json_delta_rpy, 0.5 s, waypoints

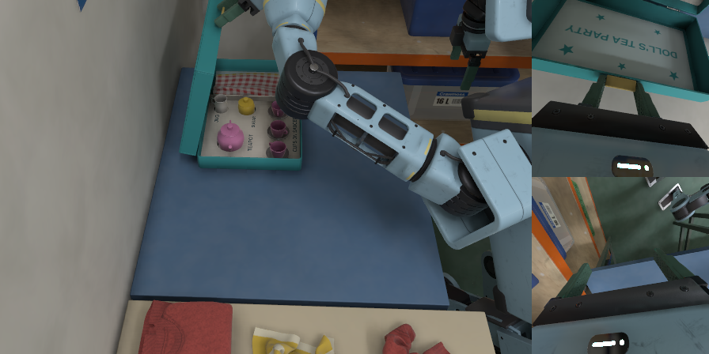R 445 -52 145, 0 0 -100, -89 46 0, 110. L 686 466 302, 36 68 -64, -88 47 0, 50. Base. Camera -308 836 948, 60 -29 -75, -43 -90 0

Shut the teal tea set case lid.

{"right": {"position": {"x": 0.0, "y": 0.0, "z": 0.1}}, "left": {"position": {"x": -21.5, "y": -42.6, "z": -16.7}, "rotation": {"roll": -3.8, "pitch": 1.3, "yaw": 0.4}, "grip": 0.41}, "base": {"forward": -0.1, "left": 0.0, "turn_left": 0.0}}
